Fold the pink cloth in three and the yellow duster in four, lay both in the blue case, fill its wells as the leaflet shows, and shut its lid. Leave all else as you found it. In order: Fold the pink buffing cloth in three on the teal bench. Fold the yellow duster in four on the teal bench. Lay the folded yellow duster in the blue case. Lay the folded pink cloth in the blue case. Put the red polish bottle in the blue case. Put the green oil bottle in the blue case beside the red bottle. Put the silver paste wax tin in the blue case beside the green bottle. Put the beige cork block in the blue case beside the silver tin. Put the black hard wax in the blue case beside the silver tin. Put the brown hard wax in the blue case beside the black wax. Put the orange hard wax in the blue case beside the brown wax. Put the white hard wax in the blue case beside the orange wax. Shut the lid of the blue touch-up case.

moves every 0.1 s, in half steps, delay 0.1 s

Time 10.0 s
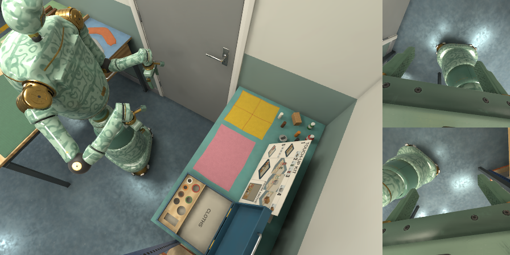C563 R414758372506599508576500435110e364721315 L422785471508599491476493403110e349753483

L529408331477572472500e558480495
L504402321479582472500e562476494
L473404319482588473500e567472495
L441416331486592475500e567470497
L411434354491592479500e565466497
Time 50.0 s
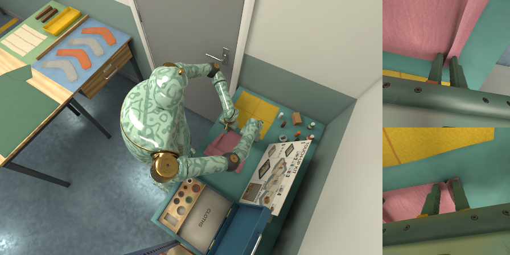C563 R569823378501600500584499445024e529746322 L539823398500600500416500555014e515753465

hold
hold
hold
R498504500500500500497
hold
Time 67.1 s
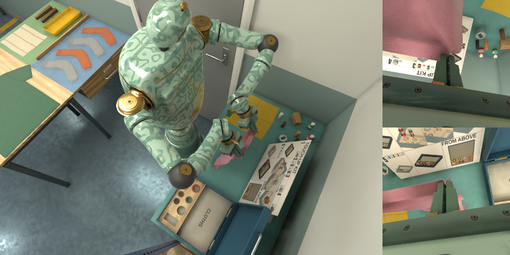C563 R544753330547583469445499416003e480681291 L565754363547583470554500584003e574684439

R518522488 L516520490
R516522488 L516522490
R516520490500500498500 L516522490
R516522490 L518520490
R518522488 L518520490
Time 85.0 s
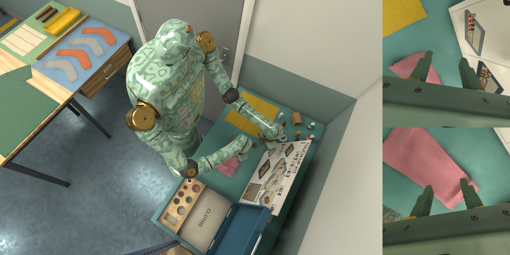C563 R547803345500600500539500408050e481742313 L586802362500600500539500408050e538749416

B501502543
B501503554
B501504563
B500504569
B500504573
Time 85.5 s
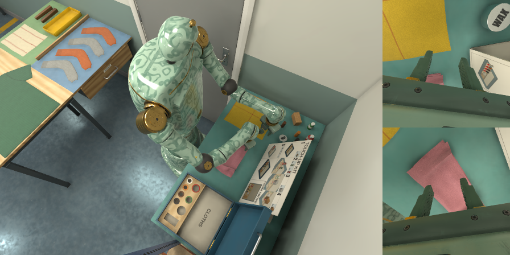C563 R559803365500600500556500417050e498742320 L593803389500600500556500417050e536749430

B501504574
B501504573
B500503568
B500503562
B501503554
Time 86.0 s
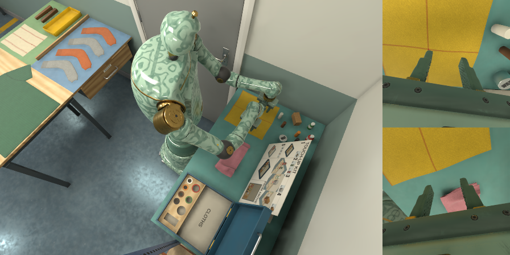C563 R568803395500600500577500436050e522742335 L595803427500600500577500436050e529749452

B501503544
B500502531
B500501518
hold
hold
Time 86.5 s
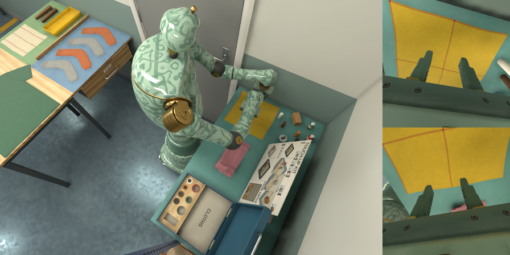C563 R569802409500600500584500446050e533742346 L592803445500600500584500446050e522749463

hold
hold
hold
R502522500 L500522498500500500503
R504546499 L502546498
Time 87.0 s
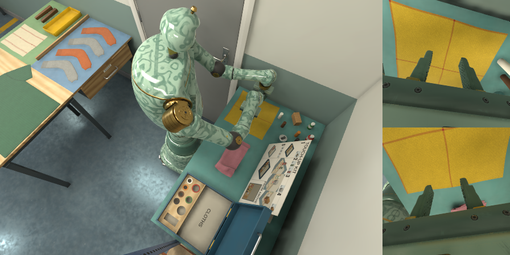C563 R569803409500600500584500446050e533742346 L592803444500600500584500446050e522749463

R504556501 L504554499
R504554501 L504554499
R504552501 L502554500
R504550501 L502548498
R504530501 L502528498
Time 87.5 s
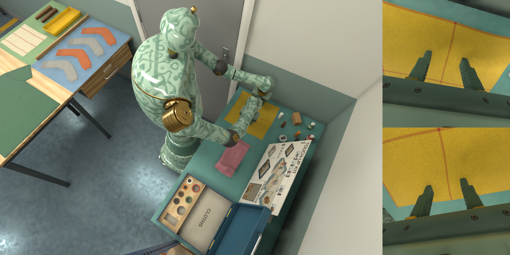C563 R571818409499600500584500446050e530745351 L593818444499600500584501446053e525746463

L500508500
R498500500
hold
hold
hold
R500502500 L500502500
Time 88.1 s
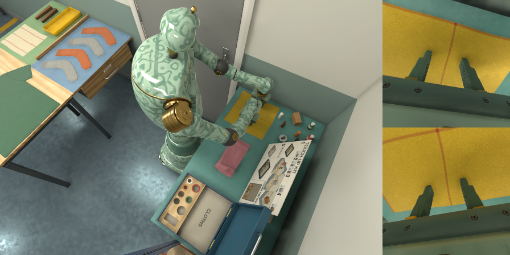C563 R571821409500600500584500446050e529746353 L593821444500600500584500446053e526744463

R500506500 L500506500
R498508500 L500508500
R498508500 L498508500
R500506500 L500506498
R500506500 L500506500
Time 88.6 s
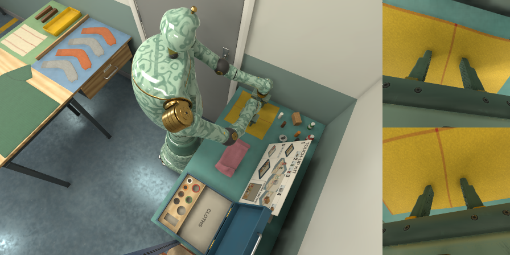C563 R571823409500600500584500446050e529747354 L593823444500600500584500446053e527743463

L500504500
hold
L498500500500500500497
hold
hold
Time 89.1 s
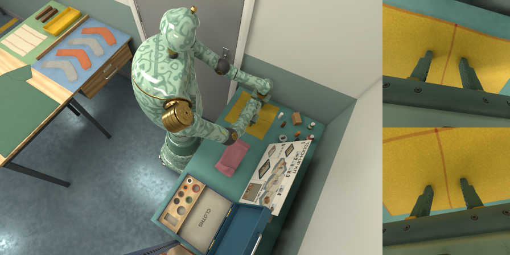C563 R571823409500600500584500446050e529747354 L593823444500600500584500446050e528742462

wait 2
R498502500 L500502500
R498504500 L500504500500500500503
hold
L498504500500500500497
hold
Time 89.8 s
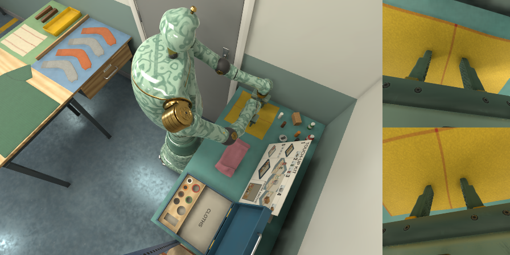C563 R571823409500600500584500446050e529747355 L593824444500600500584500446053e528742462

hold
hold
hold
R500504500500502500490 L498504500500500500490
R500504500500502500490 L498504500500500500490
R498504498500500502495 L498504500500500500496
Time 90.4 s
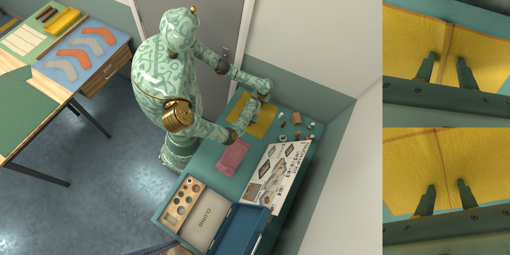C563 R571823409501600500584499445041e529747355 L593824444500600500584500446040e528742462

hold
hold
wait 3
R498504500500500500490 L498504500500500500490
R498504500500500500490 L498504500500500500490
R498504498500500502490 L498504500500500500490
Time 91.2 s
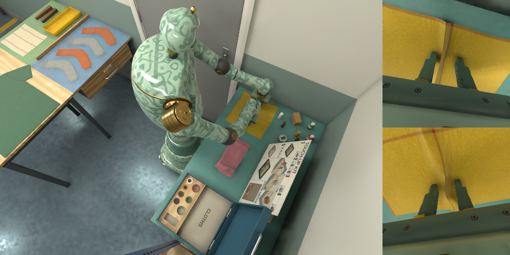C563 R571823409501600500584499446026e529747355 L593824444500600500584500446026e528742462

L498504500500500500495
hold
hold
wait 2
R500504500500500500490 L498504500500500500490
R500504500500500500490 L498504500500500500490
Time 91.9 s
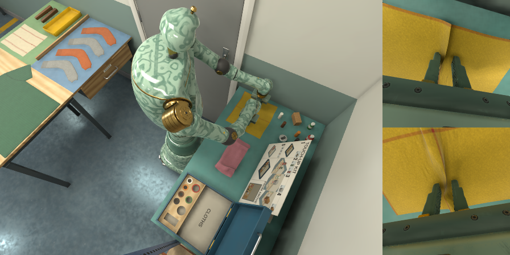C563 R571823409500600500584500446020e529747355 L593824444500600500584500446012e528742462

R498504500500500500494 L500504500500500500494
R498504498500500500494 L500504500500500500494
L500504500500500500495
hold
hold
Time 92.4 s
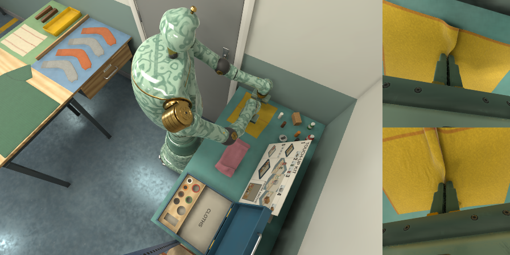C563 R571823409501600500584499446002e529747354 L593824444500600500584500446002e528742462

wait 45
R500494498 L500494500
R500484498 L500484500
R500476500 L500476500
R498474502 L498474500
R500476500 L498474500
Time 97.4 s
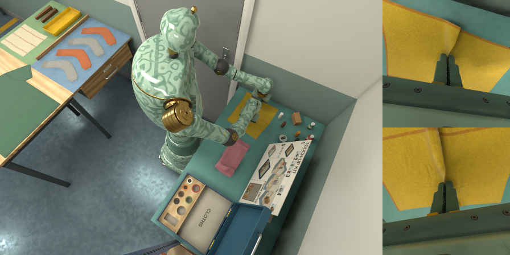C563 R571821409501600500584499446002e529746353 L593821444500600500584500446002e526744463

R500476500 L498474500
R498468498498500498500 L497470497500500498500
R495460495497500495500 L494462493497500495500
R494458493496500493500 L492458494494500493500
R494460493494500493500 L493458495494500493500e479520507
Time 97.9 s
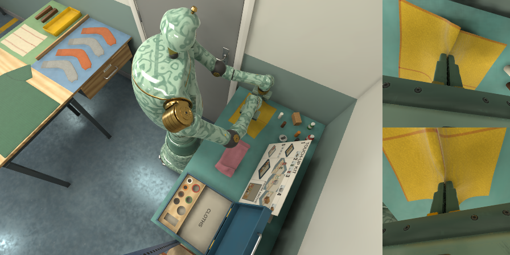C563 R571812409503600499584497446002e531745350 L593812443502600498584497446002e522749463

R495460495494500493500 L494458493496500493500
R494460493494500493500 L495460495496500493500
R492460492494500491500 L492462494494500491500
R490462492491500488500 L490462492491500488500
R488464492491500488500 L490464490491502486500
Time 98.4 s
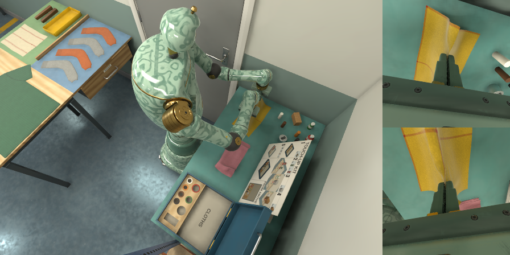C563 R569801407511599494583488446002e532742345 L591801442510599493583488446002e516754464

R488464494491500488500 L490464492491502488500
R490464492491500488500 L490464492491500488500
R490464492491500488500 L490464492491500486500
R490464492489500486500 L490464490493500485500
R490466494491500488500 L490466492493500487500e482510504
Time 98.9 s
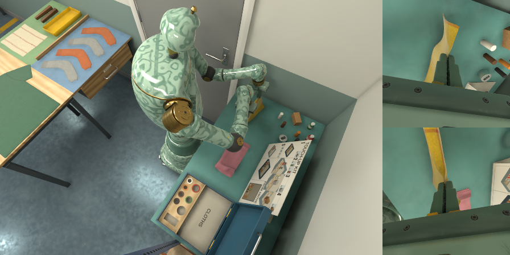C563 R567791405523596486581473448002e534740343 L588791440523596485581472448002e508759463

R493478497494500493500 L495478495494500493500
hold
hold
hold
hold
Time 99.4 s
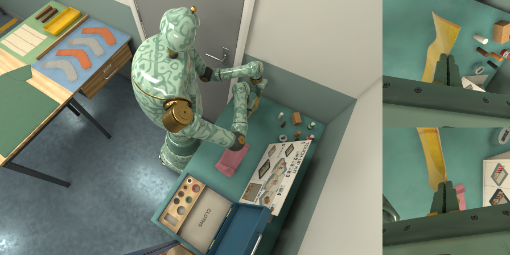C563 R566786404529594481579466449002e536738343 L587786439529594481579466449002e505760464

hold
hold
hold
hold
hold
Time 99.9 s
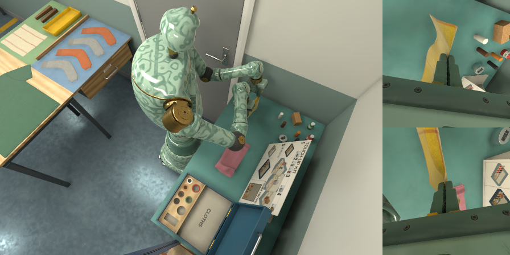C563 R566786404529594481579466449002e536738343 L587786439528594481579466449002e506760464

hold
hold
hold
hold
hold
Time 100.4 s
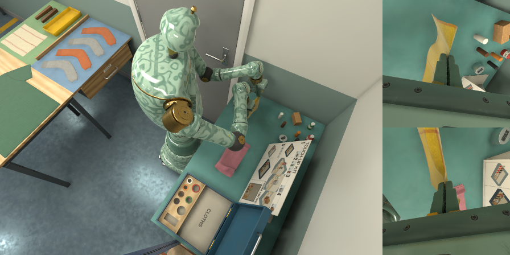C563 R566786404529594481579466449002e536738343 L587786439528594481579466449002e506760464

hold
hold
hold
hold
hold
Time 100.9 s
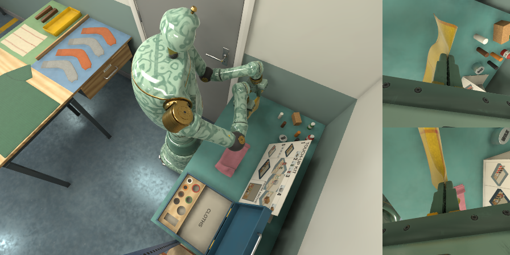C563 R565786404529594481579466449002e536738343 L587786439528594481579466449002e506760464

hold
hold
hold
hold
R502508498499500496500 L502508498499500496500
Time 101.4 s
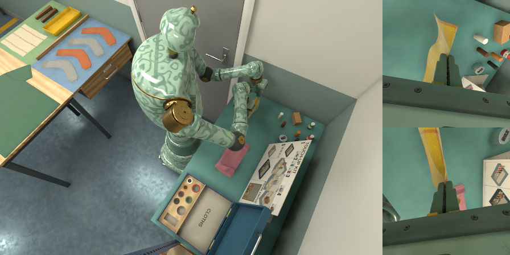C563 R566786404529594481579466449002e536738343 L587786439528594481579466449002e506760464

R503518495497500495500 L503516495497500495500
R503520493497500495500 L503520495497500495500
R501518496497500495500 L501518496496500493500
R496516499496500493500 L496516499496500493500
R491512504496500493500 L491512504494500493500
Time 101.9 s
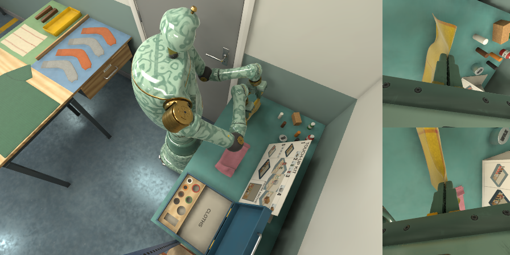C563 R566790403532592479577461450002e535739344 L588790438532592479577461450002e503762466

R489510507496500493500 L489510505494502493500
R489510507494500493500 L487510505496502493500
R483512508495500495500 L484512510497500495500
R478514511497500495500 L480514511494500493500
R476514514496500493500 L478514511494500493500
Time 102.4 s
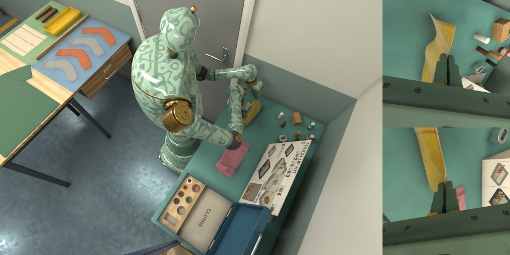C563 R563794405538589475575455452002e533742347 L585794439538589476575455451002e497765470

R478514511496500493500 L478512513496500493500
R482512510497500495500 L480512511497500495500
R482514510497500497500 L482514510497500497500
R482514510497500497500 L484514510497500497500
R484512510497500495500 L484514510497500495500
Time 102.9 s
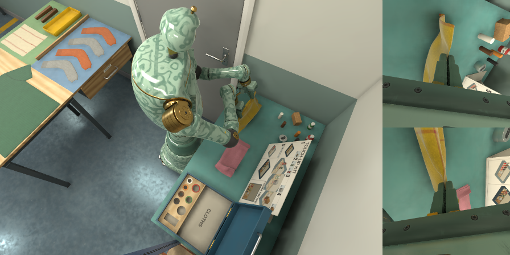C563 R558798408543586472572449453002e530745351 L580798442543586472572449453002e488768475

R484514510497500495500 L484514510497500495500
R484514510497500497500 L484514510497500495500
R484514510497500497500 L484514510497500495500
R484514510497500495500 L484514510497500497500
R484514510497500495500 L484514510497500495500
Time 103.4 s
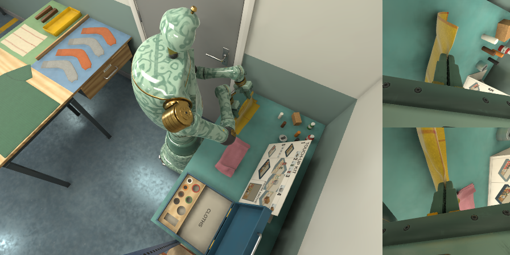C563 R554802411546583470570445455002e527748355 L575802445547583470570444455002e480769479

R482516510497500495500 L484516510497500495500
R482516510497500495500 L484516510497500495500
R484516510497500495500 L484516510497500495500
R484516510497500495500 L482516510497500495500
R484516510497500495500e492504520 L484516510496500493500
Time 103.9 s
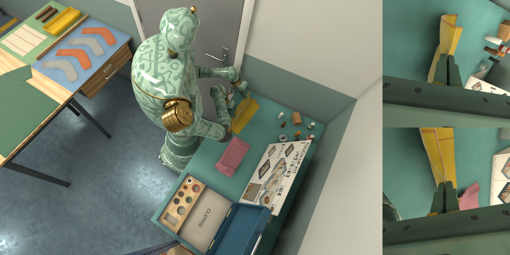C563 R549806413551580467567440457002e524751360 L571806448550580468567440456002e473769483

R484516510497500495500 L484516510494500493500
R484516510497500495500 L484518510495500495500
R482516510497500497500 L484516510497500495500
R486516509497500497500 L484516510
R486518509499500494500 L486516509497500497500
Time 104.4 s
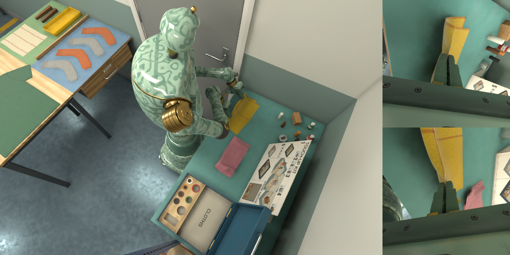C563 R545811416554576464564435459002e520753366 L567811451555576465564435459002e466769487

R486518509499500494500 L486518509497500495500
R486516509497500497500 L486518509497500495500
R484516510497500497500 L485518507497500495500
R485518507497500497500 L485518507497500495500
R487516507497500497500 L485516507497500497500
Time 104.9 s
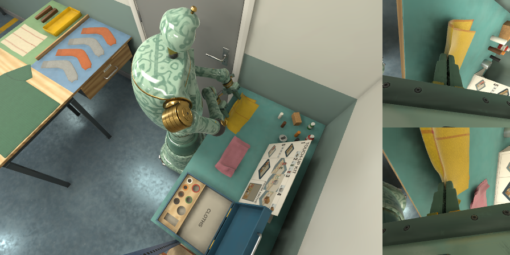C563 R541816419558573462561431460002e516754371 L563816453558573463561431461002e461768490

R491510504 L493508504
L498502500
R500500500
hold
hold
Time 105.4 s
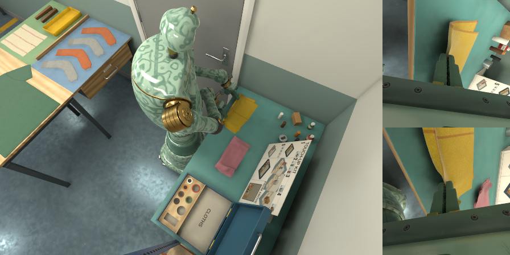C563 R539818420559571461560430461002e514755373 L561818454559571462560430461002e459767491

R498498500500500500514 L498498500500500500514
R496496501 L496496501
R496496501 L495496503
R495494503 L495494503
R489486507 L489486507
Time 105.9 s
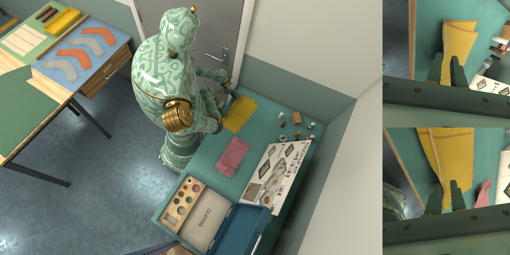C563 R539818420559571462560430461016e514755373 L560818455559571462560430462016e458767491

R482478510502500502500 L482478510502500502500
R480474513503500503500 L480474513503500503500
R482474512e492504502 L482474512
R489484507500500502500 L489484507500500502500
hold
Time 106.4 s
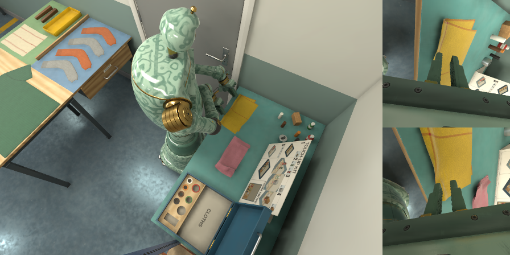C563 R535812423557573463561431460016e511757374 L556812458558573463561431461016e454766494

hold
R500500500
R500498500502502500534 L502498498502502500534
R504492491511510502500 L506494490511512502500
R510488481519520502500 L511488483519520504500
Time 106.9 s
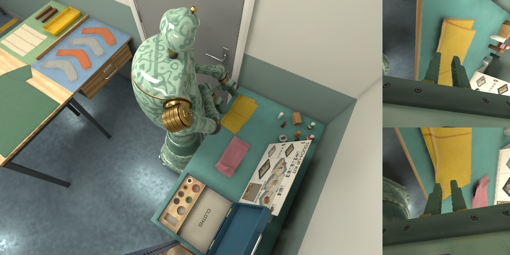C563 R534812423557573463561432459031e511757373 L556812458557573463561432460037e454766494

R514486478523524503500 L514484480524524505500
R512484479523526503500 L514484480524526505500
R512484481523526503500 L514484480523526503500
R512486481524526505500 L514484480523524503500
R514484480524526505500e510498463 L514484480526524504500
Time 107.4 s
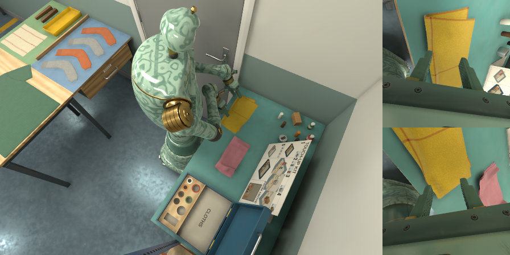C563 R537808418547582468551445434050e512759364 L559808453547582467551445434050e465767495

R514486480521524503500 L514486482524524505500
R514494482517526504500 L517494484517526504500
R511502483513530505500 L517502486513526505500
R511504485513532505500 L515504486512526508500
R511506487513530505500 L515504486512526508500
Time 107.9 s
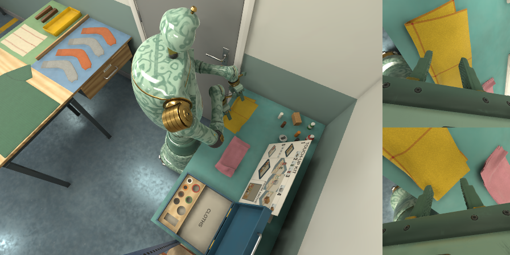C563 R541806413536590474533461414050e513759356 L564806448537589474535461415050e479767493

R513506485512530506500 L517506486512524508500
R513506485512530506500e503500487 L517506486512524506500
R513504487511530504500e503498487 L517504486512526506500
R513504487513530503500e501500487 L516504488512526508500
R511504487513532505500 L516504488512524508500
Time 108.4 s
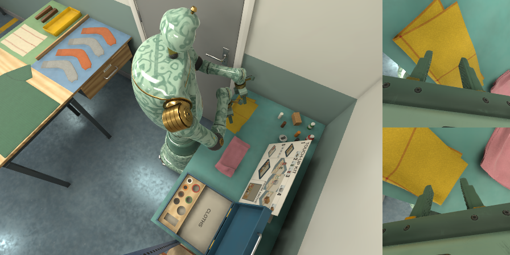C563 R544807409524594476508473404050e513759352 L568808444525594477514473405050e491765491

R511504487513532505500 L516504488512524508500
R513504487512530506500 L518504488512526506500
R513506487512530506500 L518504488512526506500
R513506487513530505500 L518504488512524508500
R513504487513530505500 L516504488512524508500
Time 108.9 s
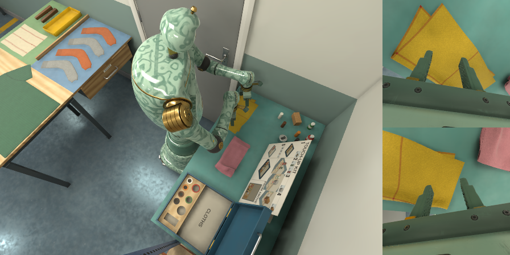C563 R548809405513598482480485403050e512760349 L573809441514598483492484402050e503761486

R513504487513530505500 L518504488512526506500
R512504489513530505500 L518504488512526506500
R512504489512530506500 L518504488512524506500
R514504489512530506500 L518504490512526508500
R514504489513530505500 L518502490512526508500
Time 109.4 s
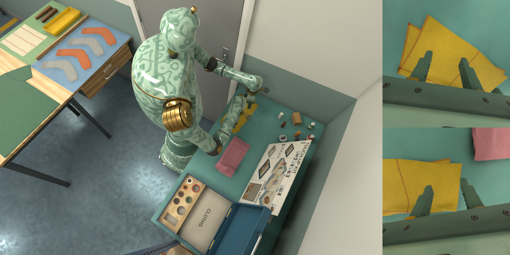C563 R551810402504600492453495412050e511760345 L578810437505600492469494405050e514756479

R514502489512528506500 L516502490512522506500
R508500492507518503500 L509500494507514503500
hold
hold
hold
